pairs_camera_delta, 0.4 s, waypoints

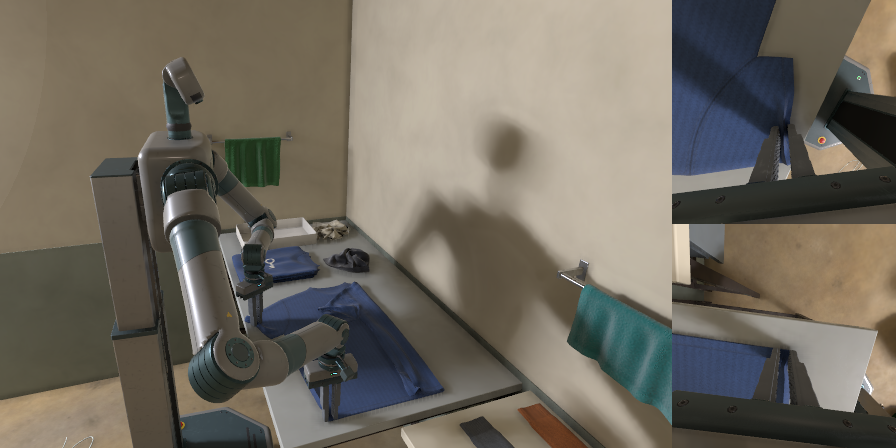R -16 502 1161, -2 93 36, -94 10 -32, 14. L -282 344 1559, -3 93 36, -63 26 -73, 14. Base. Camera 900, 2 -93 -36

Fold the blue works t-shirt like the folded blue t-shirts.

R: position x=+7 y=+1 z=+3 rotation rx=+0.0 ry=+0.0 rz=+0.2 grip=-10 | L: position x=+6 y=+0 z=+7 rotation rx=+0.5 ry=+0.0 rz=+0.1 grip=-11 | base forward=+0 left=+0 turn_left=+0.0
